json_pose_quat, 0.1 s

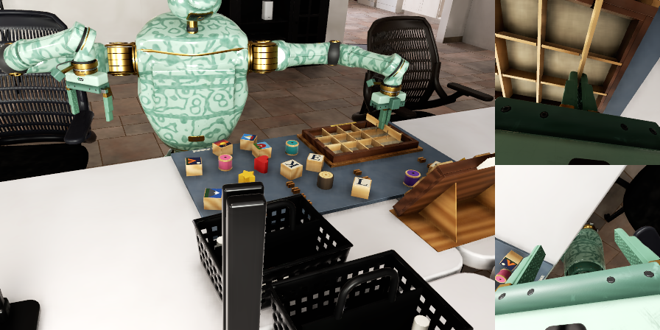R 397 -303 195, 1 -1 -100, -51 -86 0, 110. L 296 656 71, 0 0 -100, -22 98 0, 3. Base. Camera 1599 -49 681, -86 15 -49, 15 99 3
{"right": {"position": [0.397, -0.303, 0.195], "rotation": [0.001, 0.964, -0.266, 0.005], "gripper": 0.110}, "left": {"position": [0.296, 0.656, 0.071], "rotation": [0.002, 0.110, -0.994, -0.001], "gripper": 0.003}, "base": [0.000, 0.000, 0.000]}

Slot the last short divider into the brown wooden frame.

{"left": {"position": [0.297, 0.657, 0.069], "rotation": [0.002, 0.112, -0.994, -0.003], "gripper": 0.000}}
